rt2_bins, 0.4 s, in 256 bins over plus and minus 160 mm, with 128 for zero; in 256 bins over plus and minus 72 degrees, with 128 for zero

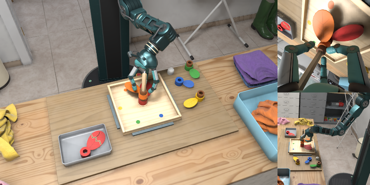R 599 71 120, 44 -17 -88, -9 97 -23, 44, tips 0 -37 152, 15 9 138, -32 18 152. Camera 1278 -95 966, -61 13 -78, 18 98 3

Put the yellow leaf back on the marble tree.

0 107 136 133 128 128 128 179 128 128 128 128 128 128 128 128 128
